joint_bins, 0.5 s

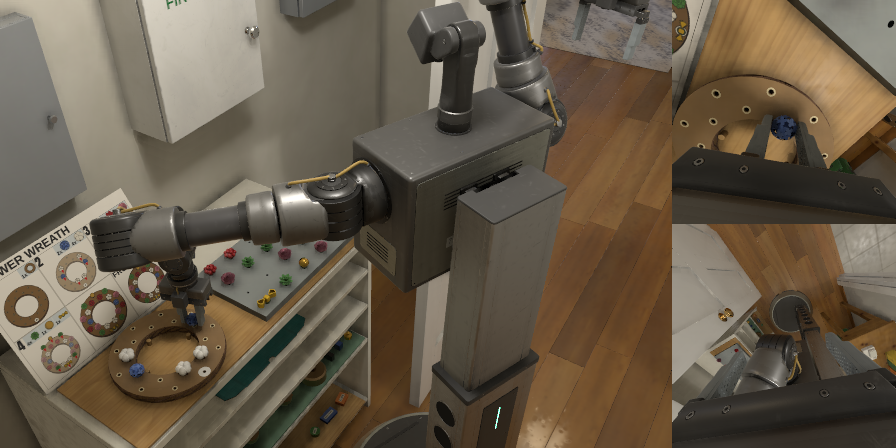R joints 158 -14 34 119 77 93 -161, 30 -373 1486, 2 11 -99, -100 -7 -3, 110. L joints 87 69 -120 110 -59 -11 80, 382 476 896, 0 0 -100, -73 -68 0, 33. Torso joints 840. Base. Camera -736 764 2031, 67 -42 -62, -55 -83 -3

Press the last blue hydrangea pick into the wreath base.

129 127 130 128 128 128 130 255 123 126 128 124 133 127 126 0 128 128 128 128
